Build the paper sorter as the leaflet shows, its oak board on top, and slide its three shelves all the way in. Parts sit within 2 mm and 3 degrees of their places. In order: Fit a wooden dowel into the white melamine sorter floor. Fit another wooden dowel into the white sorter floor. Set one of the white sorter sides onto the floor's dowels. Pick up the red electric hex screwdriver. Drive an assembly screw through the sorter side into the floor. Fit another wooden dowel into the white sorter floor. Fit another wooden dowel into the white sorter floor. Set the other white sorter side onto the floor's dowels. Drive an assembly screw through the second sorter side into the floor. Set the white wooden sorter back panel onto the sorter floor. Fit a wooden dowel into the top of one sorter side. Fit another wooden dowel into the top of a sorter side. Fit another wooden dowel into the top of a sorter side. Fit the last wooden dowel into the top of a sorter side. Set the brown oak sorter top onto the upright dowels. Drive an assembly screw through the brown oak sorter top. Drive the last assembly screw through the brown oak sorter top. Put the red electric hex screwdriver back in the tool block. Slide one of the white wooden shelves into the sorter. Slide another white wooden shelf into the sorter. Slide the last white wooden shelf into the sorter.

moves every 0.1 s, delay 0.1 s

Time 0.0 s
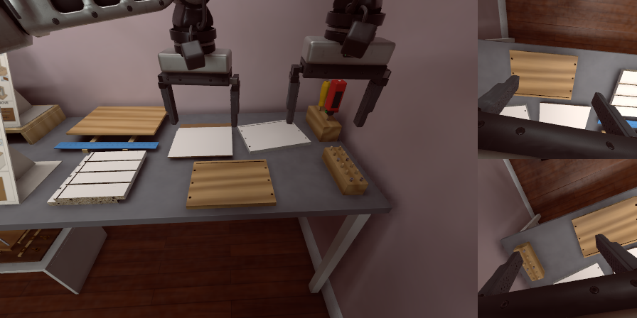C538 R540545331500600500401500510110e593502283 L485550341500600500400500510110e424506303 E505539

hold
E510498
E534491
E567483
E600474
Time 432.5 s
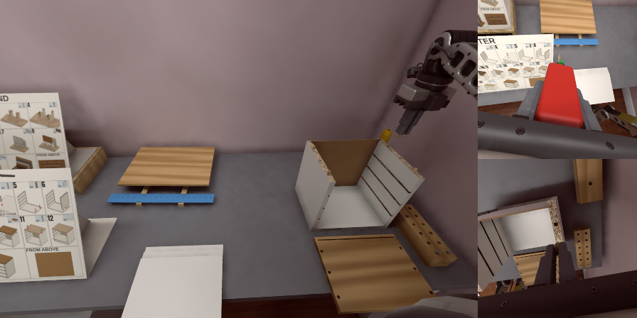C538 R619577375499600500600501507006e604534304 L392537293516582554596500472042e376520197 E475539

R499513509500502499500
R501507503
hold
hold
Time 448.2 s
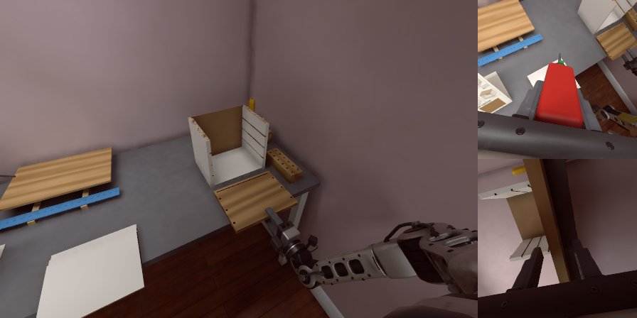C538 R526646359455499589500600501045e586585292 L392537293516582554596500472042e376520197 E475539

R494500510
R498500505
hold
R500500500
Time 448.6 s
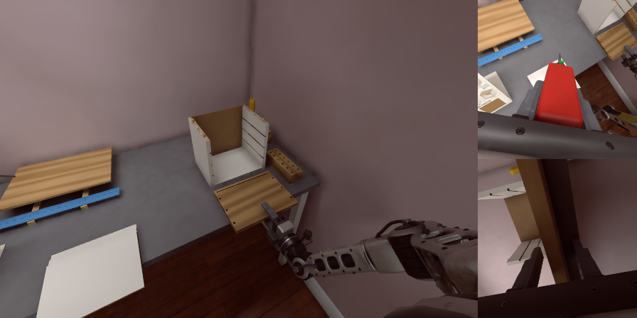C538 R524646363455500589500600501045e583586294 L392537293516582554596500472042e376520197 E475539

hold
hold
hold
R501500499
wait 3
R500500500500500500460
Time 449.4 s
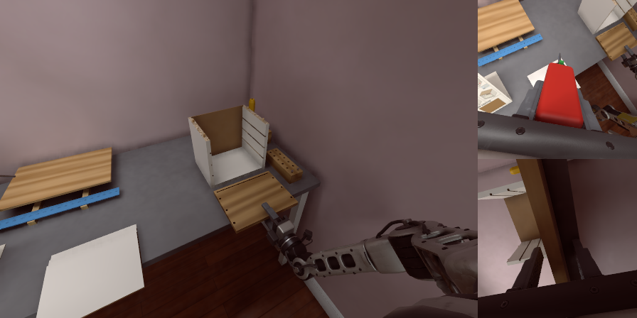C538 R524646363455500589500600500045e583586294 L392537293516582554596500472042e376520197 E475539

R500500500500500500460
R500500500500500500461
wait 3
R500498500
R500495500
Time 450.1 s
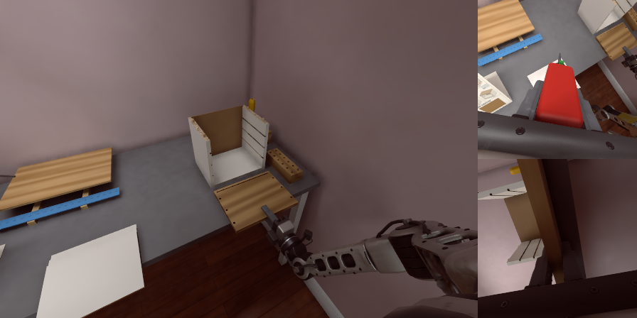C538 R524646363455500589500600500015e583586294 L392537293516582554596500472042e376520197 E475539

R500487500500500501500
R500477500500500503500
R500468501499500507500
R500461501496500512500
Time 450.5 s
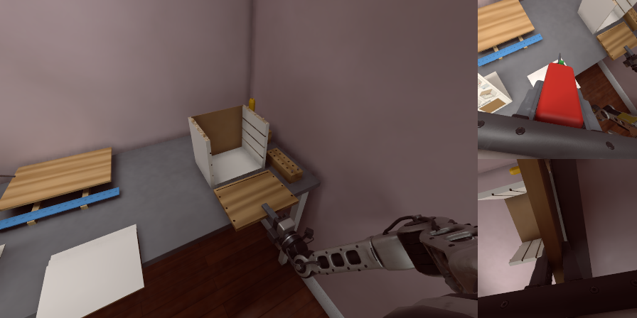C538 R524642362455502589499600498015e587583294 L392537293516582554596500472042e376520197 E475539

R499454502493500517500e522475506
R499447503491500523500e522472506
R498443504489500527500e521471504
R497440505488500528500
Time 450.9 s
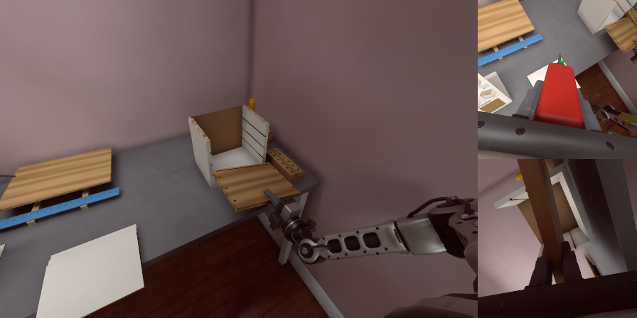C538 R524623363455502589476596486015e597572296 L392537293516582554596500472042e376520197 E475539

R496439506488499528500
R496440508489499528500
R495441510489500528500
R494441511488500527500
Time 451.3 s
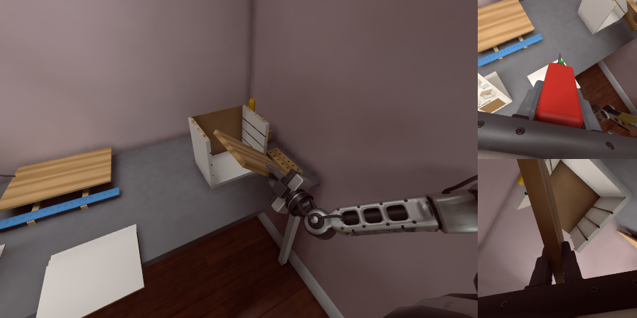C538 R523598366454502589440573468015e605559296 L392537293516582554596500472042e376520197 E475539

R493441512488500527500
R493442514488500528500
R491443516488500528500
R490443518488500528500e497489508
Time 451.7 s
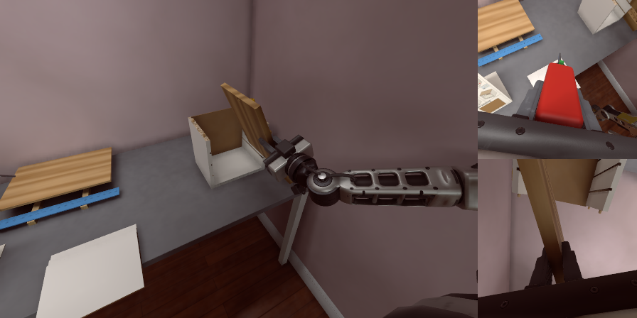C538 R520574371455502589417535457015e608550296 L392537293516582554596500472042e376520197 E475539

R489445521488500528500e493494511
R488447524489500527500e489498514
R486450527489500527500e483501518
R483453532488500528500
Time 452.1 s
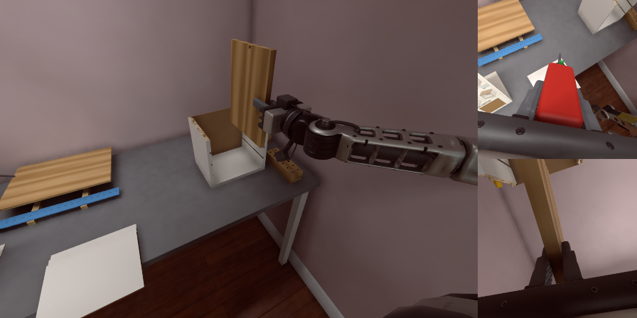C538 R515551381454502589411490455015e606547301 L392537293516583554596500472042e376520197 E475539

R481464537488500528500
R479480541488500527500
R479502540488501526500
R482524535487501527500
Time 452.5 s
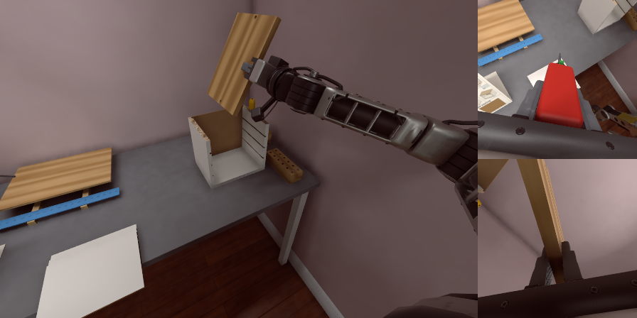C538 R508537396453501588425447461015e594550311 L392537293516582554596500472042e376520197 E475539

R486543526487500527500e470538502
R491553518487500527500e474542494
R494557512486500526500
R496559507486500526500
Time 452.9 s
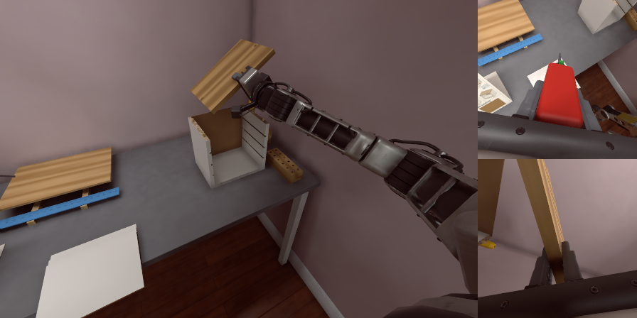C538 R501551409454500589453415476015e580564313 L392537293516583554596500472042e376520197 E475539

R497556504487500525500
R498552502488500523500
R499539500491501518500
R500526499495501512500
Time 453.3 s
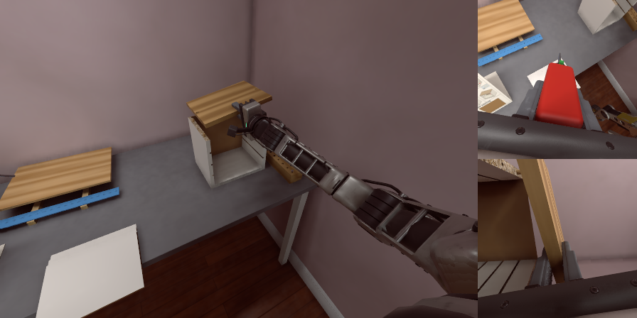C538 R500575412453501588489401495015e569582306 L392537293516583554596500472042e376520197 E475539

R500512499498500507500
hold
R500498499502500501500
hold
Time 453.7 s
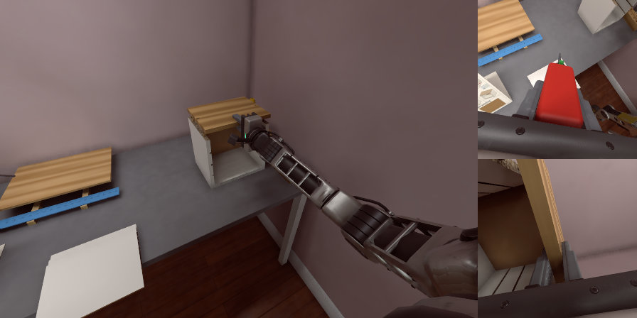C538 R500584412454501589500400502015e564586302 L392537293516582554596500472042e376520197 E475539

hold
hold
hold
R500497500502500501500
R500496499
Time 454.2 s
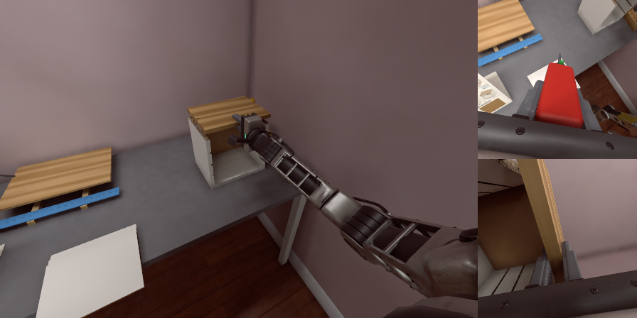C538 R500583412454501589500400501015e564587302 L392537293516582554596500472042e376520197 E475539

R500496499
hold
hold
R499501499
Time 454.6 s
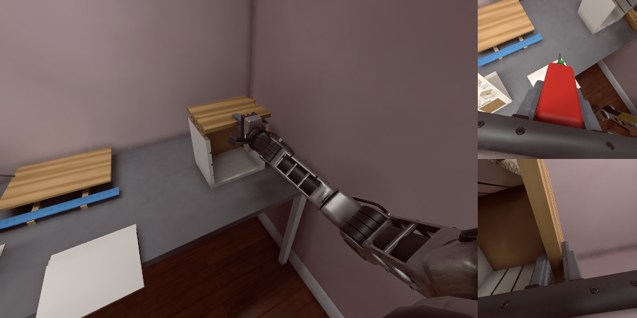C538 R500583412454500589500400500015e564587302 L392537293516582554596500472042e376520197 E475539

R499504499
R499506499
R500505499502500501500
R499504500
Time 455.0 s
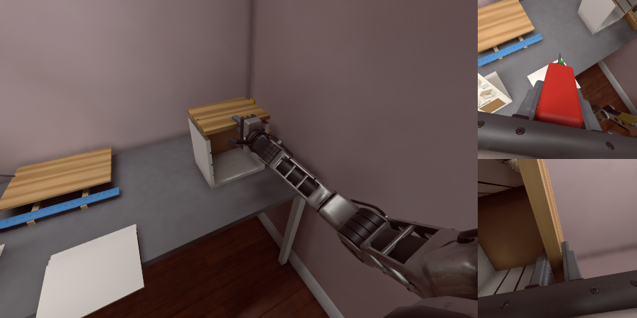C538 R499585411454500589500400500015e562588301 L392537293516582554596500472042e376520197 E475539

R499502500
hold
R500499498
hold
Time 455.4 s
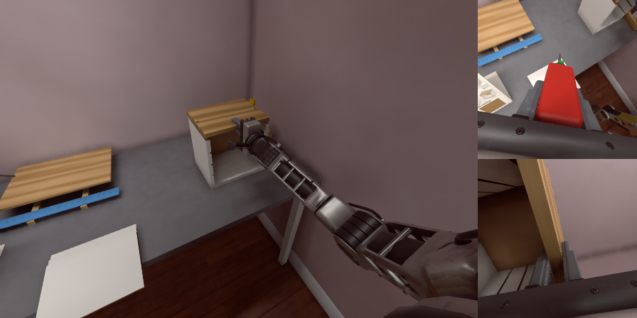C538 R499587412454500589501400500015e561589300 L392537293516582554596500472042e376520197 E475539

R501500498
hold
R502499499
R501499500
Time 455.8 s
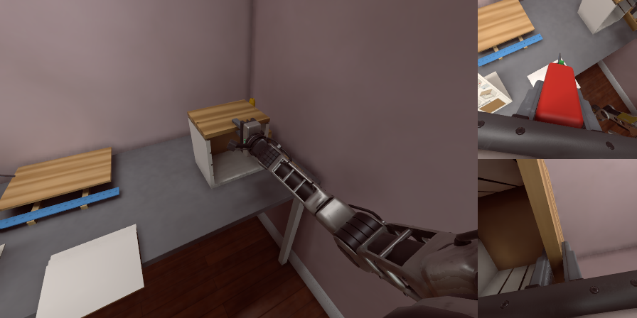C538 R499587411454500589500400500015e561589300 L392537293516582554596500472042e376520197 E475539

R501500501
hold
R500501500
R500503500
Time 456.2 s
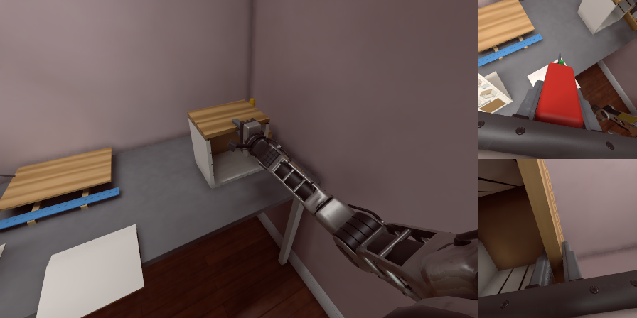C538 R499588411454499589501400500015e560589300 L392537293516582554596500472042e376520197 E475539

R500505500
R500506500
hold
R500505500
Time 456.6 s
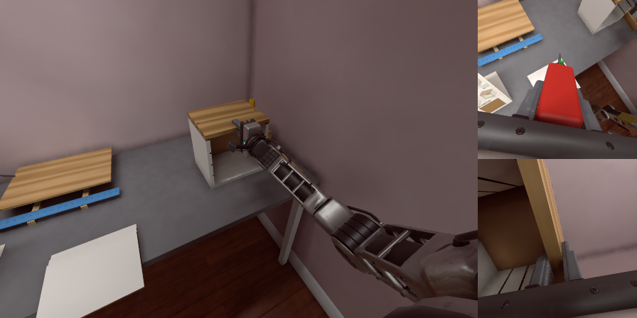C538 R499588412454498589501400499015e560590300 L392537293516582554596500472042e376520197 E475539

hold
R500500501501500501500
hold
hold
hold
R500499500
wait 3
R500499500501500501530
R500500500500500500500
hold
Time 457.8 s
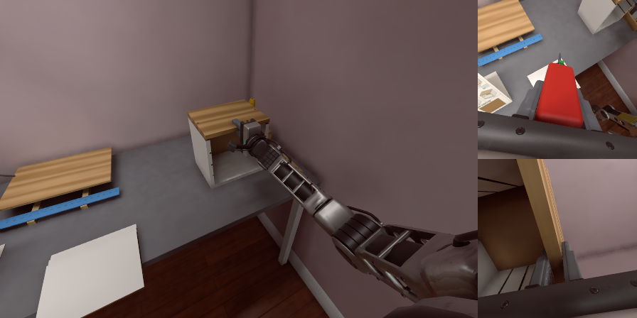C538 R499588411454498589501400499020e560590299 L392537293516582554596500472042e376520197 E475539

hold
hold
R502502497
R504504492
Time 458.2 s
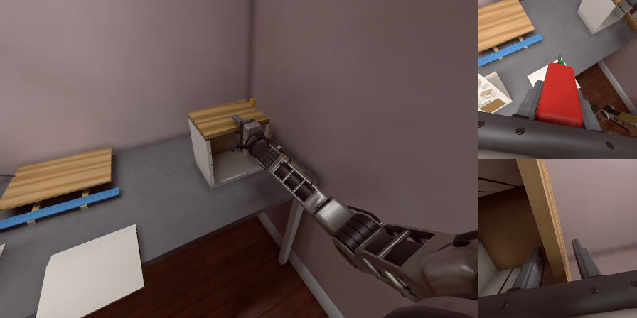C538 R499588411454499589501400499045e560590299 L392537293516582554596500472042e376520197 E475539

R509503484
R514500475
R516494471
R514487473
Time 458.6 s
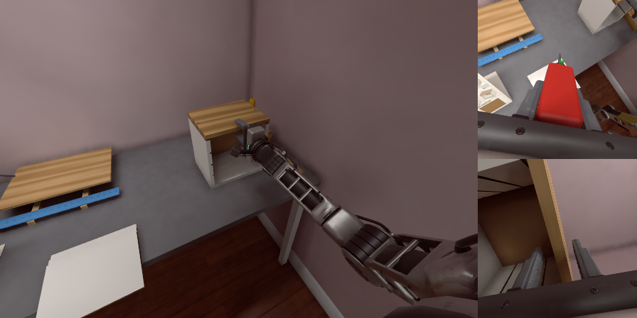C538 R503589405454499589501400499045e565593294 L392537293516582554596500472042e376520197 E475539

R510475481
R506463490
R502451496e522478519
R500442499e521472526
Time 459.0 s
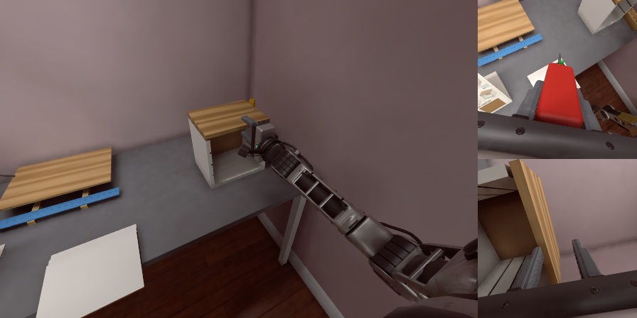C538 R507579396454499589501400499045e575592290 L392537293516582554596500472042e376520197 E475539

R500442500e516471526
R500448500e511473522
R500461500e507479516
R500475500e504486510
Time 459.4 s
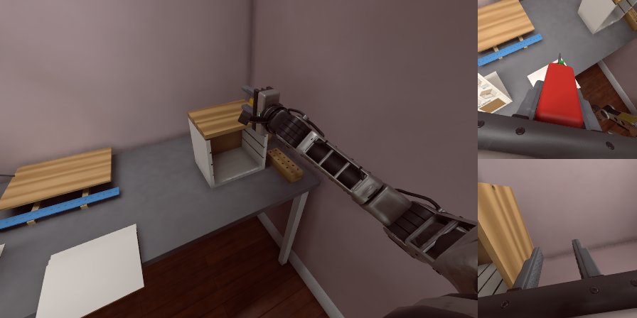C538 R507555396454499589501400499045e582580301 L392537293516582554596500472042e376520197 E475539

R500487500
R501494500
hold
R500500500
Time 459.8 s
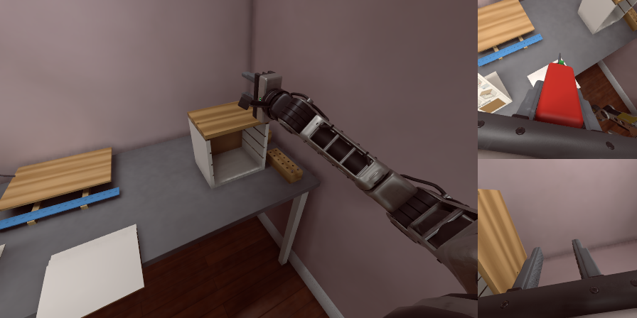C538 R507548396454499589501400499045e584576304 L392537293516582554596500472042e376520197 E475539

hold
B504500500
B515500500
B530500500
B544500501
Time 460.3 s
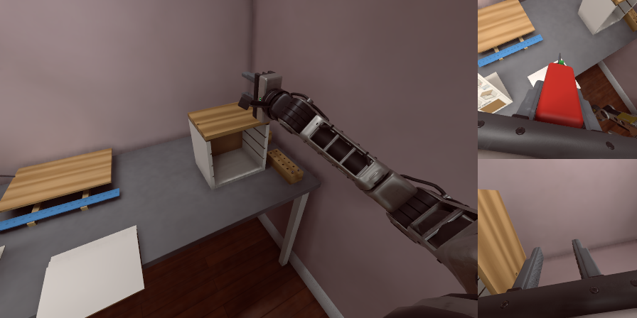C538 R507547396454498589501400499045e583576304 L392537293516582555596500472042e376520198 E475539

B553500501
B558500501
B559500500
B555500500
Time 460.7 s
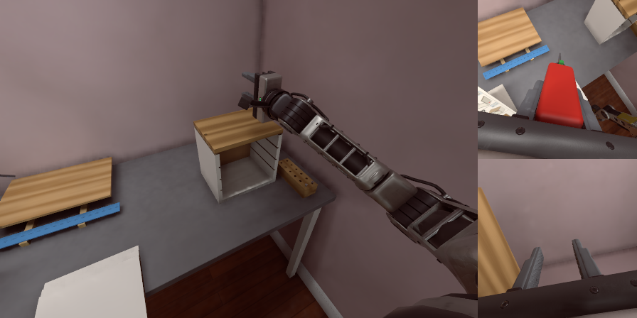C538 R507548396454499589501400499045e583576304 L392537293516582554596500472042e376520197 E475539

B546500500
B534500501
B520500501
hold
